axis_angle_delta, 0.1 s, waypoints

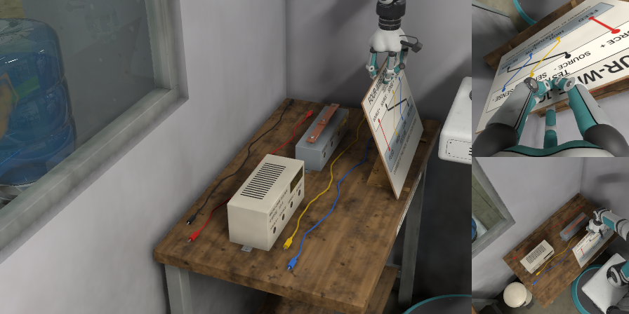R 375 -136 269, 0 0 -100, 99 16 0, 15, tips 0 -6 145, 11 -1 147, 10 19 147, -11 16 146, -12 -3 147. Base. Camera -12 1611 1069, 38 -77 -51, -91 -42 -5

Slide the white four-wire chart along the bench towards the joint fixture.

position: 0.0 0.1 0.0; rotation: 0.34 0.21 -0.92 0.3; gripper: 3.7; thumb: 0.0 -2.2 0.1; index: 2.0 -0.5 0.1; middle: 0.7 0.4 0.0; ring: -0.6 0.6 0.0; little: -2.1 -0.3 0.2
base: 0.1 0.1 0.0
